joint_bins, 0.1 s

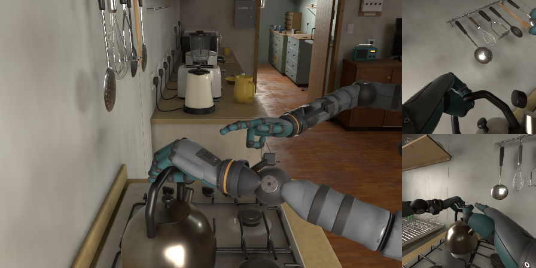R joints 91 -9 -96 77 -159 2 -73, 354 352 230, -27 77 -57, 53 62 58, 41, tips 51 86 77, 26 139 103, 4 145 110, -9 40 57, -18 36 58. L joints 115 119 -105 103 46 -9 33, 414 583 248, 76 28 -58, -55 -20 -81, 0, tips 15 -39 123, 21 -51 126, 5 -47 122, -13 -47 122, -28 -50 110. Torso joints 762. Camera -89 971 561, 67 -66 -35, -70 -71 0

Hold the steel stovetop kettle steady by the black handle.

128 128 128 129 128 128 128 108 128 128 128 128 128 128 128 128 128 128 128 128 128 128 128 104 127 142 126 139 142 127 1 128 128 128 128 127 128 128 128 128 128 128 128 128 128 128 128
